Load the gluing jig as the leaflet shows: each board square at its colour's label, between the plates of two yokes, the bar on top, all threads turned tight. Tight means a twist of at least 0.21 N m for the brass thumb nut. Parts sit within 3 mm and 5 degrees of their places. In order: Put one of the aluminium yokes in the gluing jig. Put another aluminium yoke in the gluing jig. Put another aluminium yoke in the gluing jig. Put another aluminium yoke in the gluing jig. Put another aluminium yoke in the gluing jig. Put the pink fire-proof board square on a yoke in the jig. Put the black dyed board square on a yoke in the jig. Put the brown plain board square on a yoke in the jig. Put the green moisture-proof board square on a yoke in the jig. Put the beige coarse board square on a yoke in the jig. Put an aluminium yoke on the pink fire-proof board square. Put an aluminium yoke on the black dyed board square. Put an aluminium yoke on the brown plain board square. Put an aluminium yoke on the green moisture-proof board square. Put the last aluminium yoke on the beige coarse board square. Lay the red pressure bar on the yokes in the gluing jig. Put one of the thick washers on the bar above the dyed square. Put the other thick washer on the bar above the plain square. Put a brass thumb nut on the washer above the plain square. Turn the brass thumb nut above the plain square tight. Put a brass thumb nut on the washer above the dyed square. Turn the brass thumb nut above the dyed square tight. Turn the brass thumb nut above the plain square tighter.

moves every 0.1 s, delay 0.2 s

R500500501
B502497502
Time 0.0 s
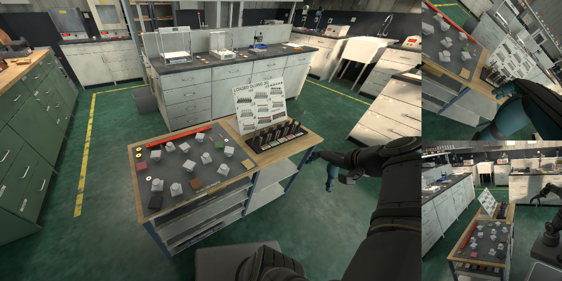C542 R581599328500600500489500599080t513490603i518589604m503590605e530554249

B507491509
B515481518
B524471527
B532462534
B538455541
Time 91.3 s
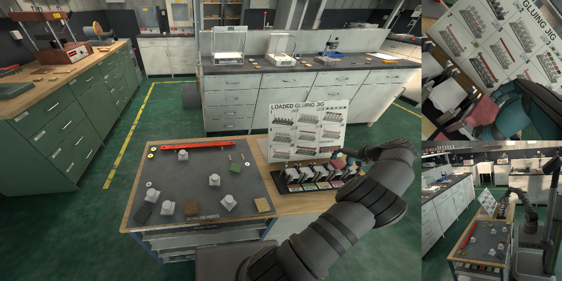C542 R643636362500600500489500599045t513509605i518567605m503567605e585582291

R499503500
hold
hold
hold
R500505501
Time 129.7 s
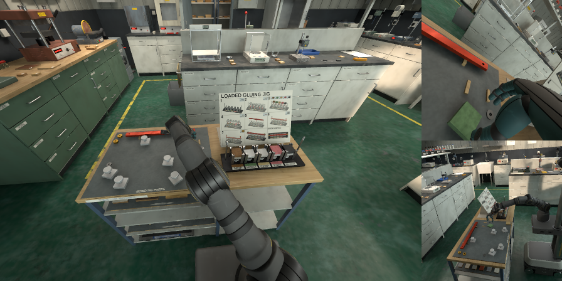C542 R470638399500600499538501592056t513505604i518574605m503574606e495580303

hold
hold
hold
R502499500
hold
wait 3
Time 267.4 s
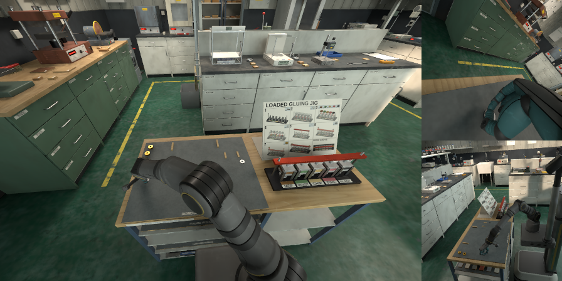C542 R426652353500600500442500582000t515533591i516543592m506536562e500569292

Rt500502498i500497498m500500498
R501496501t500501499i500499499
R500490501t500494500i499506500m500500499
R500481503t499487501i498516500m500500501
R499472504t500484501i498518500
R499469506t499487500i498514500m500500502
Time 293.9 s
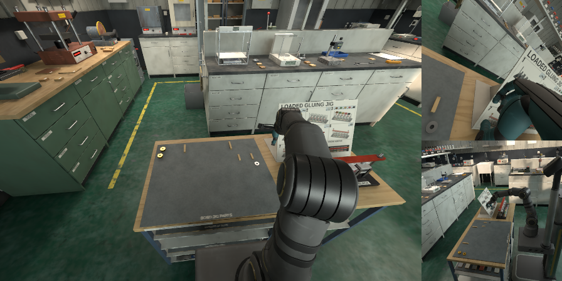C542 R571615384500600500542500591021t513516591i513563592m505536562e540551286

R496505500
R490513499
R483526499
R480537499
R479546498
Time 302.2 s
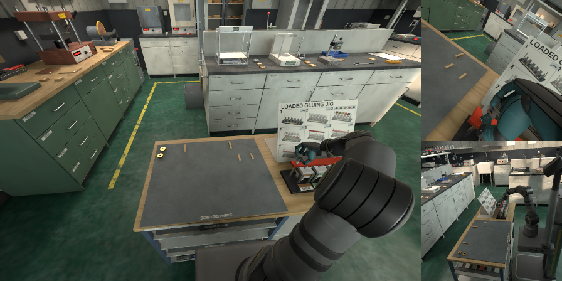C542 R592620360471596496490502599009t515523591i515554591m505537553e558554285

hold
hold
hold
R499502500
R499504500
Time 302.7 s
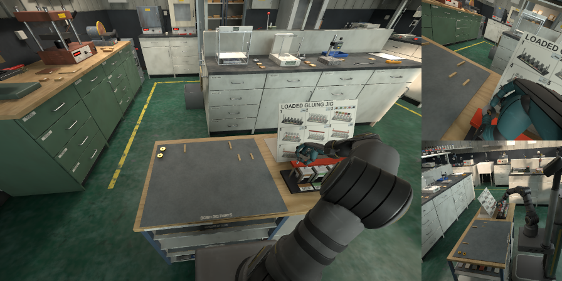C542 R592620360459591494491502600009t515523591i515554591m505537553e561555287

R499505500
R499505501
hold
R500502501
hold
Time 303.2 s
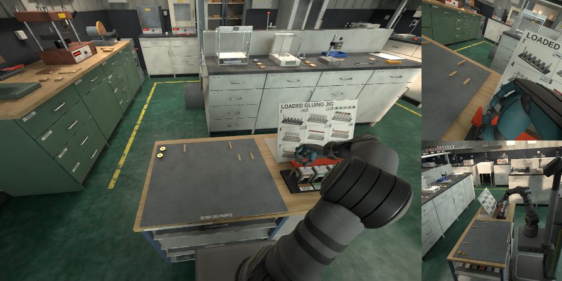C542 R592622360459591494491502600009t515523591i515554591m505537553e562556287

hold
R500504500
R500507500
R500511500
R500511500
R500508500
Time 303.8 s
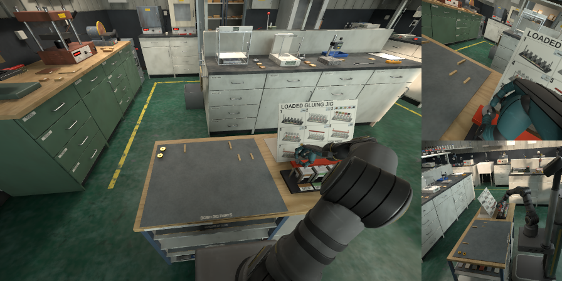C542 R592624360459591494491502600009t515523591i515554591m505537553e562556288

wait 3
Rt500504499i500496499
Rt500501500i500499500
Rt500499500i500501500
Rt500498500i500502500
Rt500497500i500503500
Rt500497500i500503500
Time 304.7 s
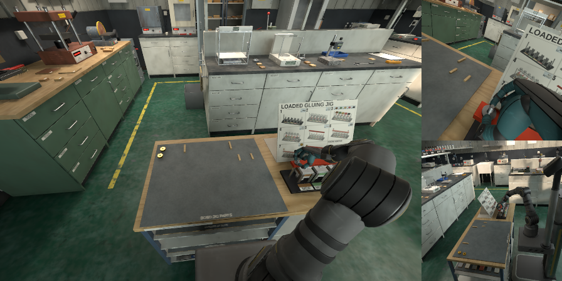C542 R592626360459591494491502600010t515523591i515554591m505537553e563556288

R500500501t499494500i499507500m500499503
Rm500500505
Rm500500505
Ri499502500m500500505
R500499500m500500504
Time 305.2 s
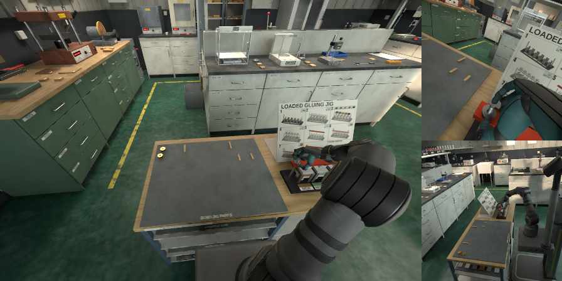C542 R592626360459591494491502600020t514516591i514562592m505537558e563556288

R500493500m500500503
R500487500m500500502
R500478500
R500473500
R500473501
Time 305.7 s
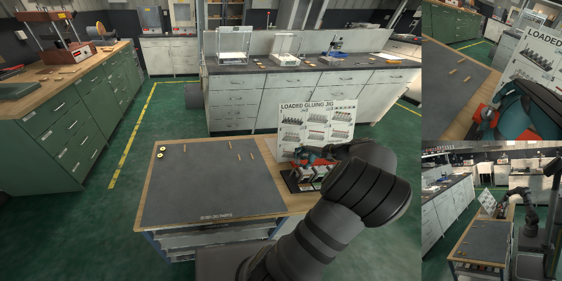C542 R592622360459591494491503600021t514516591i514563591m505537562e562556287

R500477501
R500486501
hold
R500498500
hold
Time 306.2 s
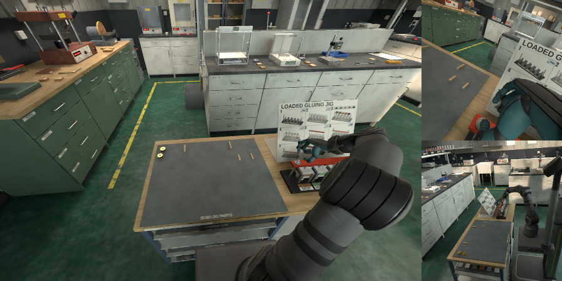C542 R592614360459591494491502600021t514516591i514563591m505537562e560555286

hold
Rt500500501i500501502m500500501
Rt500496506i500506508m500501510
Rt501487512i501516513m499508527
Rt500478512i503521511m498532540
Rt501478507i504516505m499550532
Rt499486501m499545516
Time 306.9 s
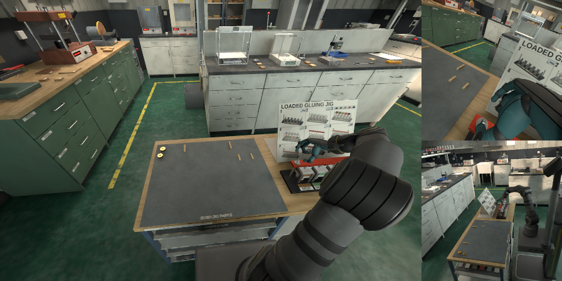C542 R592614360459591494491502600044t514504602i514579605m504544589e560555286

Rt499494499i502504499m500524502
Rm500510499
hold
Rm500503500
R494498502t499505501i500494501m500493500
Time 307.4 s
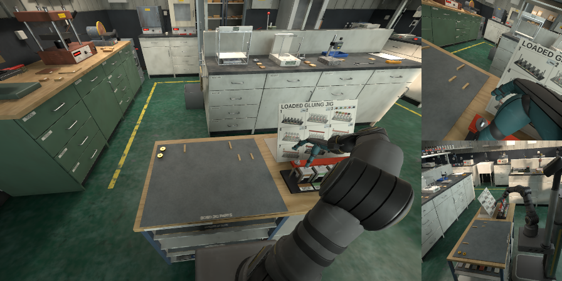C542 R592614360459591494491502600080t513490603i518588604m503588605e560555286

R484496505500499499500t500511501i500488501m500488500
R469495509t500512501i500488501m500488500
R453497515501497498500t500512500i500489500m500488500
R441499519501496497500t500511500i500489500m500488500
R433502522501494496500t500511500i500490500m500489500
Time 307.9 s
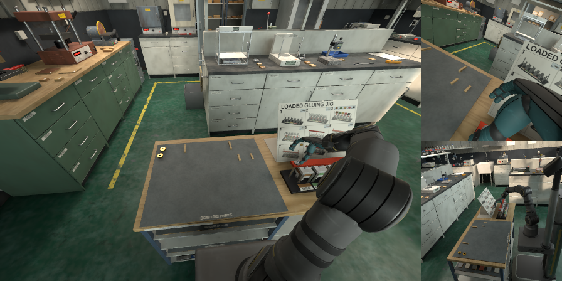C542 R584613363460591494490502599061t513502605i518575606m503576605e556553285

R431504524501494495500t500503500i500499500m500499500
R431506525501493495500t500507500i500497500m500498500
R430507525501493495500t500502500i500497500m500498500
R430507524501493495500t500499500i500499500m500499500
R430508523502493494500t500503500i500497500m500497500
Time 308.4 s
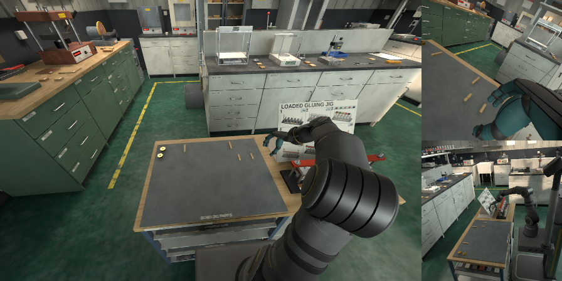C542 R557615372467594492481502598041t513513605i517567606m503567605e548550283

R430508523502492494500t500502500i500499500
R430509522503492494500t500504500i500496500m500499500
R430509521503492494500t500501500i500500499
R429509518503492494500
R429509517503491494500t500499500i500501500
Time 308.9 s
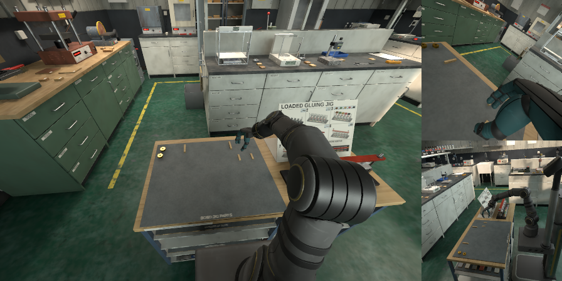C542 R528619381476597491470502596037t513515605i517563606m503565605e543551287

R428510515503491494500
R428511514503492494500
R428511511504492494500m500499500
R428511510504492495500
R428511508504492495500
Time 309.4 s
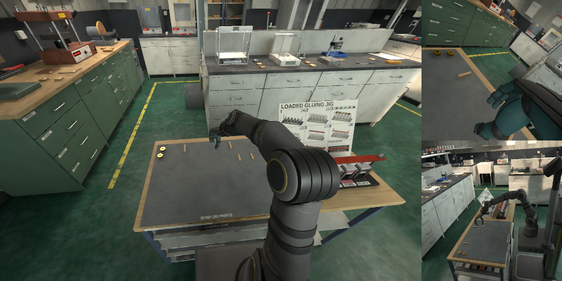C542 R499623387486599492459502591038t513514605i517564606m503565605e537554296

R427512507503492495500
R427512506503492495500
R428513506504493496500
R429513506504493496500
R429514506504494496500
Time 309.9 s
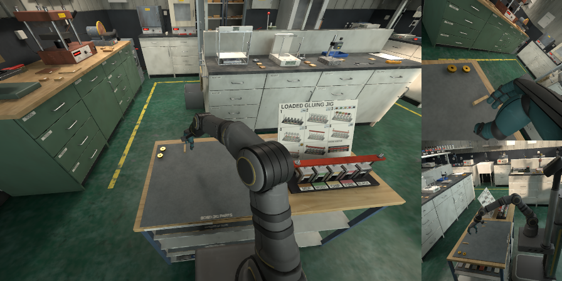C541 R468628388494600495449501586038t513514605i517564606m503564605e524561303

R430515506503494496500
R432517507503495497500
R441517507503496498500
R453517506
R470513505
